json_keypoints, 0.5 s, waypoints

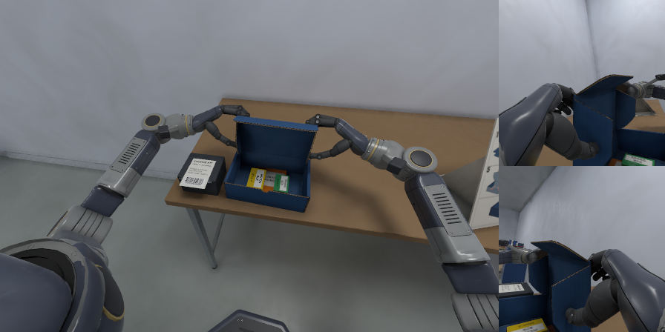R 563 -45 975, 3 86 -50, 54 41 73, 65, tips 15 7 124, 21 86 125, 4 86 125, -13 87 122, -27 89 109. L 562 153 975, 4 -86 -50, -55 40 -73, 65, tips 15 -7 125, 21 -87 126, 4 -87 126, -12 -87 122, -27 -89 109. Base. Head 13 45. Camera 113 19 1308, 68 16 -71, 23 -97 0
{"right": {"points": [559.8, -149.0, 1035.0, 540.1, -62.8, 943.5, 585.7, -28.0, 1005.6], "thumb": [14.7, 6.8, 124.1], "index": [20.6, 86.5, 125.3], "middle": [3.9, 86.2, 124.8], "ring": [-12.6, 87.0, 121.6], "little": [-27.5, 89.0, 109.2]}, "left": {"points": [556.4, 256.7, 1034.7, 538.3, 169.9, 943.3, 585.1, 136.1, 1005.7], "thumb": [14.8, -6.7, 124.7], "index": [20.6, -86.6, 125.7], "middle": [4.0, -86.7, 125.6], "ring": [-12.4, -87.0, 122.0], "little": [-27.4, -88.8, 108.8]}, "base": [0.0, 0.0, 0.000], "head": [0.234, 0.792]}

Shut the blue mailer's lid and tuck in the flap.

{"right": {"points": [504.2, -148.4, 1005.5, 519.0, -61.4, 913.9, 538.3, -27.1, 988.4], "thumb": [14.9, 7.1, 124.2], "index": [21.5, 86.3, 125.3], "middle": [3.9, 86.4, 124.8], "ring": [-12.6, 86.6, 121.5], "little": [-27.4, 89.0, 109.2]}, "left": {"points": [500.7, 255.1, 1005.3, 519.9, 164.5, 922.8, 535.1, 138.9, 978.6], "thumb": [15.3, -14.4, 124.7], "index": [20.5, -81.6, 125.6], "middle": [4.0, -82.3, 125.6], "ring": [-12.4, -79.5, 122.0], "little": [-27.3, -81.7, 108.9]}, "head": [0.232, 0.792]}
